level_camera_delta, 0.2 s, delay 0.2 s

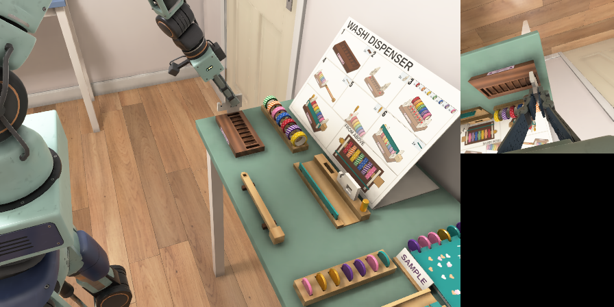R 4 595 884, 46 87 16, -33 0 94, 7. Base. Camera 672, 0 67 74, 100 0 0

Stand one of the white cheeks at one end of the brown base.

R501516502499500501493 B500500500
